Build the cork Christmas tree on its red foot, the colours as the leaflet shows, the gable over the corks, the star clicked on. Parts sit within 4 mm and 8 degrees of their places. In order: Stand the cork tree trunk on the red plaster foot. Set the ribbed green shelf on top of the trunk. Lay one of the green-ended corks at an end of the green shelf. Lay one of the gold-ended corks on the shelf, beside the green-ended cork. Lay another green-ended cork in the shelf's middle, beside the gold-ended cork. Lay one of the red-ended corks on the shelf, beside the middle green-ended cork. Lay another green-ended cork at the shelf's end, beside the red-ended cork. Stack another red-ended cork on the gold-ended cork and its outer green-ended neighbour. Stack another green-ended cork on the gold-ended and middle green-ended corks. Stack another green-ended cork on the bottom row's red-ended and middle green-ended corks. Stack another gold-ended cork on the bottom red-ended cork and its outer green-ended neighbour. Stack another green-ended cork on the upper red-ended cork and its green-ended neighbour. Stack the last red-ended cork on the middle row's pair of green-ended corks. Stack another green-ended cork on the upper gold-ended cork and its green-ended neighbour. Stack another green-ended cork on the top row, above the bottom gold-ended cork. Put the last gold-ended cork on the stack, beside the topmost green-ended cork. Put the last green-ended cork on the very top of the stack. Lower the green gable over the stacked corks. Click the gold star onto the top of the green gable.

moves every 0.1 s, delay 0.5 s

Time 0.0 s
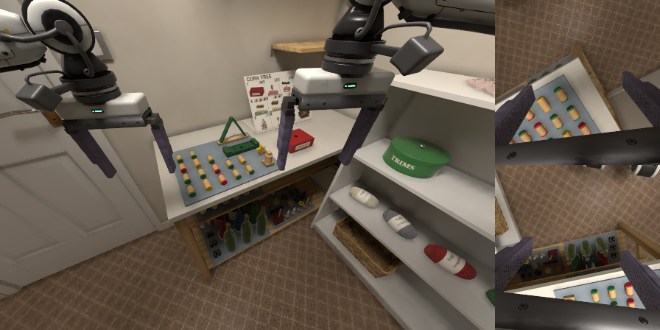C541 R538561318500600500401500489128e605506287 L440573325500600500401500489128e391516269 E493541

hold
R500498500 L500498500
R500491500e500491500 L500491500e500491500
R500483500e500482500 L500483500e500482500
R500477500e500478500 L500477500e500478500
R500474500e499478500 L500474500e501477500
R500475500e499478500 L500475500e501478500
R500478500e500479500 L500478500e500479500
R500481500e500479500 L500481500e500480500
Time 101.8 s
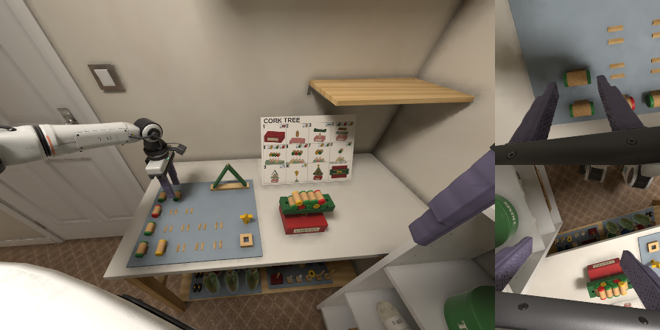C541 R571553269500600500406500535128e624505220 L430633361500600500508500400057e389542302 E520541

hold
L500500500500500500474
hold
hold
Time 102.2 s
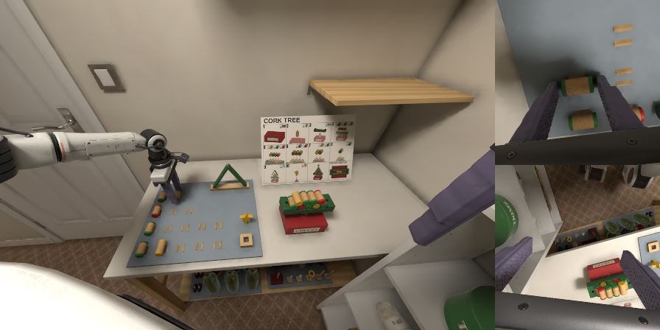C541 R571553269500600500406500535128e624505220 L430642361500600500508500400057e391545303 E520541

hold
hold
hold
hold
hold
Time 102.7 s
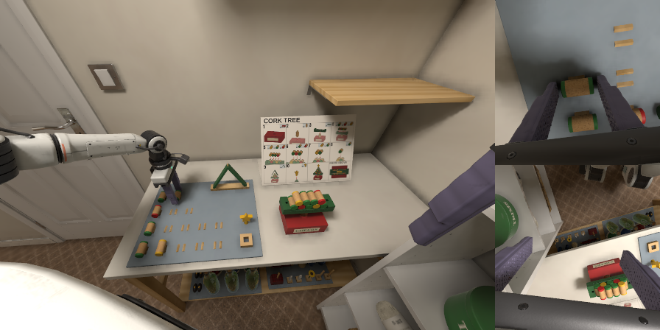C541 R571553269500600500406500535128e624505220 L430642361500600500508500400045e391546304 E520541

L503490500
L509481499
L523476496e503490504
L538476492e509490509
L547478491e515492513
L551481491e521493517
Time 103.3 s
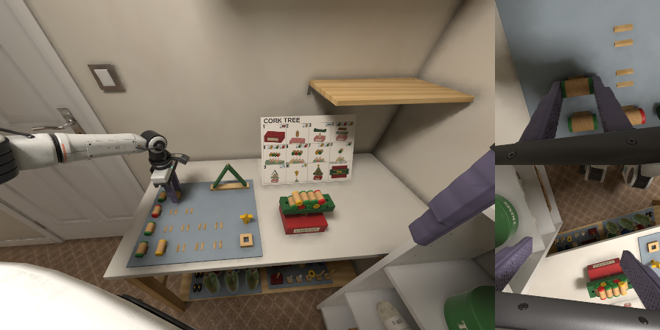C541 R571553269500600500406500535128e624505220 L430642361500600500508500400043e391546304 E520541

L552483490e524492518
L552485490
L553485490
L553485490
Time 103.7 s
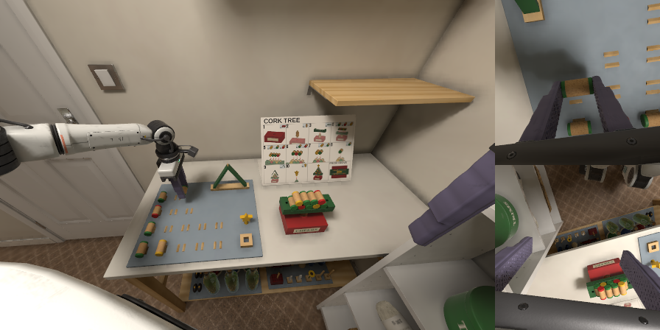C541 R571553269500600500406500535128e624505220 L442632359500600500508500400043e393542305 E520541

L553485490
L552486490
L553485491
L553485490
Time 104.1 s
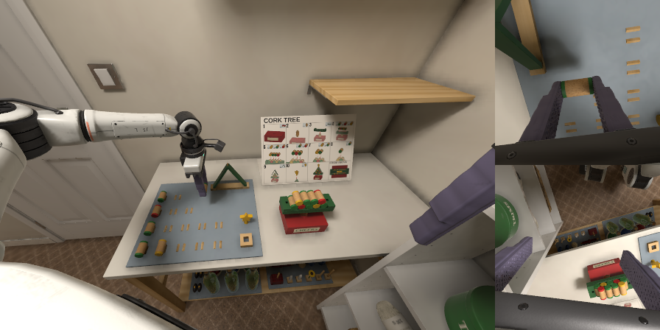C541 R571553269500600500406500535128e624504220 L468623354499600500508500400043e407538315 E520541

L553485490e544491509
L552486490
L552485491
L552486490
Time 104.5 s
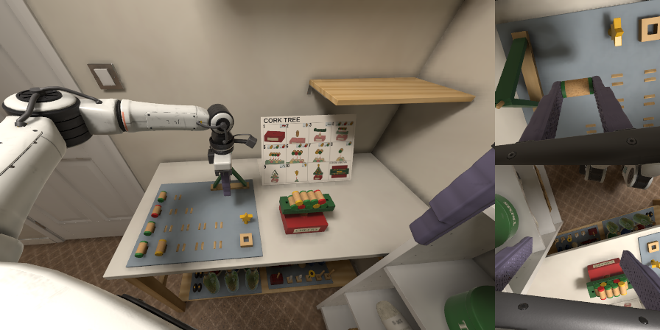C541 R571553269500600500406500535128e624504220 L491617349499600500508500400043e423536321 E520541

L553485490
L553485490
L553487491
L553488491
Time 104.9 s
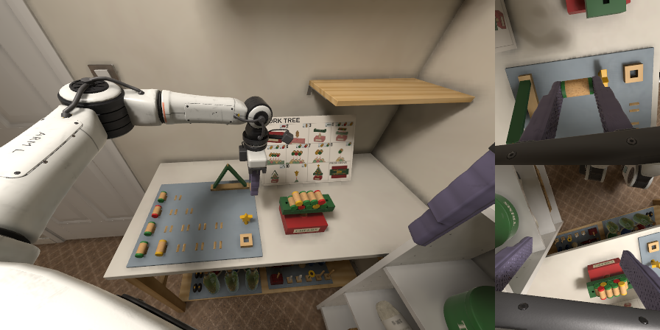C541 R571553269500600500406500535128e624505220 L514611345499600500508500400043e443533324 E520541

L551491490
L547495491
L535503494
L521508497
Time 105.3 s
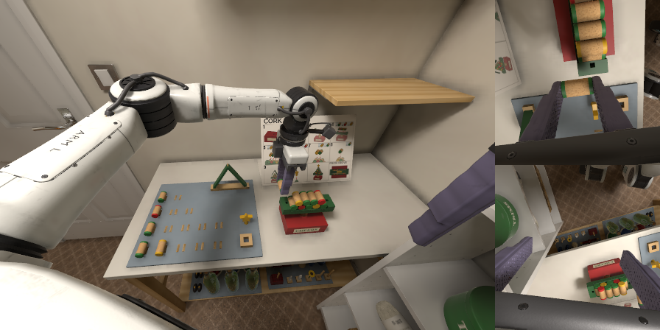C541 R571553269500600500406500535128e624505220 L537604341499600499508499400043e465532321 E520541

L509507500
L502502501
hold
hold
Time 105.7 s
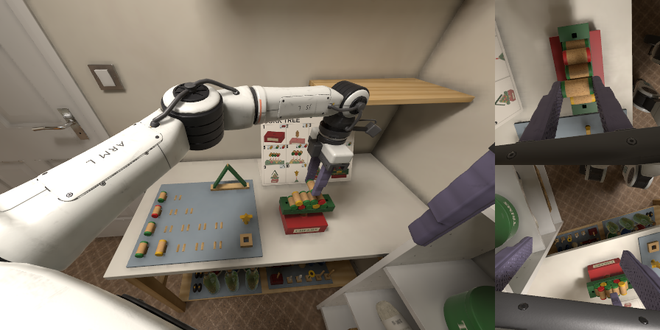C541 R571553269500600500406500535128e624505220 L556602337499600499508499400043e483533314 E520541

L500505500
L500510500500501500500
L500512500
L500510500501500500511
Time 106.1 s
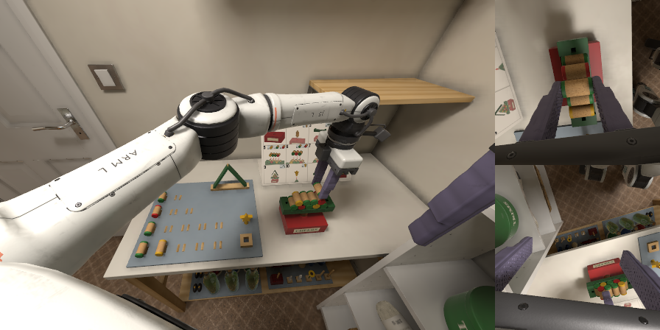C541 R571553269500600500406500535128e624505220 L559604336500600500508500400043e489535311 E520541

L500506501
L500502501500500500500
L500500500
hold
